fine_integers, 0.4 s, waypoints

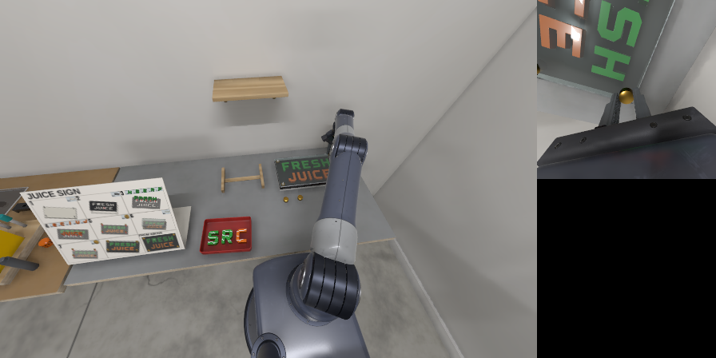R 676 -299 57, 0 -1 -100, 83 56 -1, 25. Base. Head -8 52. Camera 16 142 749, 61 -8 -79, -14 -99 0
67648,-29868,5650,14739,27718,-129,2495,0,0,0,-1390,9093

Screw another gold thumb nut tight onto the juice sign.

67665,-29805,5647,25255,18556,-90,1509,1,-8,0,-1378,9087
